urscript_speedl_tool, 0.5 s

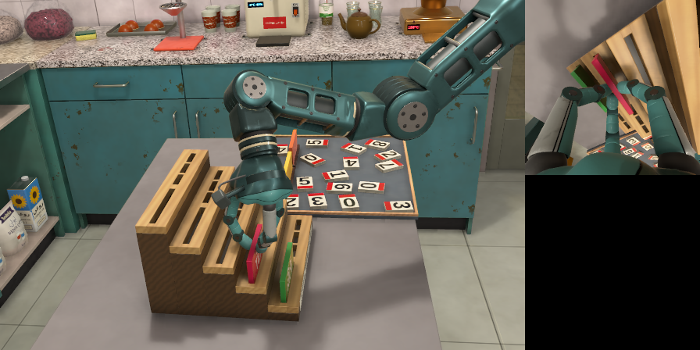R -39 538 799, -9 100 0, -34 -3 94, 7, tips 0 -10 150, 14 8 151, -8 5 149. Base. Camera 644, -3 46 89, 100 6 0

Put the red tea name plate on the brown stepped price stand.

speedl(in_tool([0.000, -0.001, 0.001, 0.01, -0.02, 0.00]), a=5)
rq_move(214)
set_thumb([0.000, -0.024, 0.009])
set_index([0.025, 0.014, 0.012])
set_middle([-0.031, 0.017, 0.013])
set_base([0.000, 0.000, 0.000])
